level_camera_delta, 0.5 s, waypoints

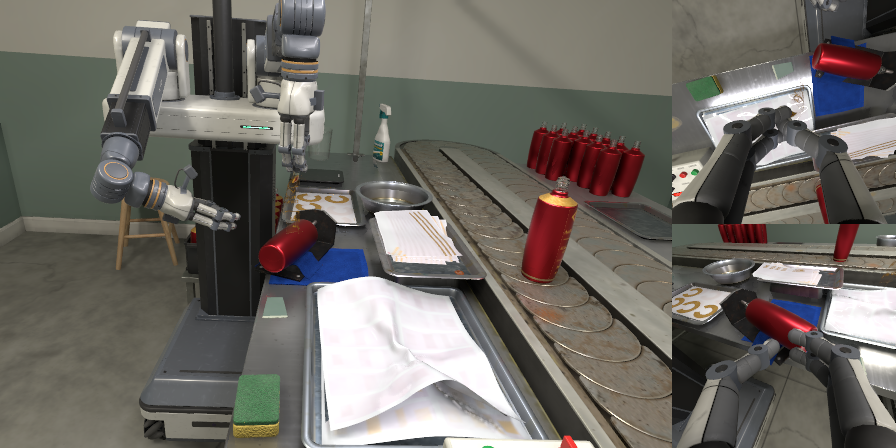R -212 375 897, 84 40 37, 41 -1 -91, 10, tips 0 -14 146, 12 13 147, -12 13 146. L -57 206 758, -1 100 6, 23 -6 97, 0, tips 0 0 144, 12 0 146, -12 5 144. Camera 529, 3 38 92, 100 -7 0

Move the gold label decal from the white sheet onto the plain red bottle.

R500500500500500500501t500500500i500500500m500501501 L482510527501543508500t500475482i500523486m500517489
